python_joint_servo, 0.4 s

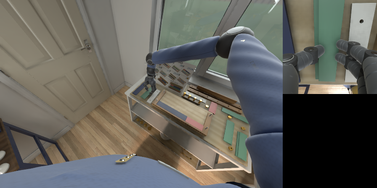R joints 96 7 -119 85 -62 8 -74, 782 87 788, -1 0 -100, -45 -89 0, 22, tips 0 -23 177, 15 22 179, -15 22 179. Torso joints 693. Base. Camera 134 15 1504, 63 15 -76, 23 -97 0
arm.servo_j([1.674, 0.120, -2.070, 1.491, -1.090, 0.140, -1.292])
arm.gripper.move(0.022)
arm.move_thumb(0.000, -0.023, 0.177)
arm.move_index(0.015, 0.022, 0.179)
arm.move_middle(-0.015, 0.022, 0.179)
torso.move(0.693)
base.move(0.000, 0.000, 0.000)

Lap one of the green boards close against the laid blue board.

arm.servo_j([1.698, 0.126, -2.067, 1.510, -1.095, 0.156, -1.273])
arm.gripper.move(0.007)
arm.move_thumb(0.000, -0.011, 0.173)
arm.move_index(0.015, 0.013, 0.176)
arm.move_middle(-0.015, 0.012, 0.176)
torso.move(0.694)
